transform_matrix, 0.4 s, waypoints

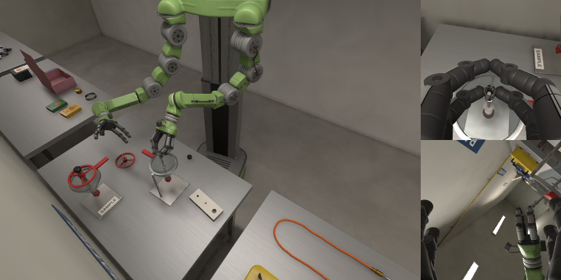R 617 -291 307, 58 82 0, -62 44 -65, 126, tips 19 -74 147, 18 74 147, -18 74 147, -18 -74 147. L 624 -25 310, 80 -7 -60, -9 -100 0, 0, tips 19 5 146, 18 -8 146, -18 -14 146, -18 12 146. Base. Camera 1114 478 1073, -62 -30 -73, -40 92 -4
right matrix: 0.529 -0.624 0.575 0.617 -0.376 0.436 0.818 -0.291 -0.761 -0.649 -0.004 0.307; gripper: 0.126; thumb: 0.019 -0.074 0.147; index: 0.018 0.074 0.147; middle: -0.018 0.074 0.147; ring: -0.018 -0.074 0.147
left matrix: 0.598 -0.090 0.796 0.624 -0.053 -0.996 -0.073 -0.025 0.799 0.001 -0.601 0.310; gripper: 0.000; thumb: 0.019 0.005 0.146; index: 0.018 -0.008 0.146; middle: -0.018 -0.014 0.146; ring: -0.018 0.012 0.146
base: 0.000 0.000 0.000

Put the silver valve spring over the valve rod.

right matrix: 0.529 -0.623 0.575 0.617 -0.376 0.436 0.818 -0.291 -0.761 -0.649 -0.004 0.307; ring: -0.018 -0.073 0.147
left matrix: 0.598 -0.090 0.797 0.624 -0.053 -0.996 -0.073 -0.026 0.800 0.001 -0.600 0.270; thumb: 0.019 0.003 0.145; index: 0.018 -0.005 0.145; middle: -0.018 -0.009 0.145; ring: -0.018 0.008 0.145
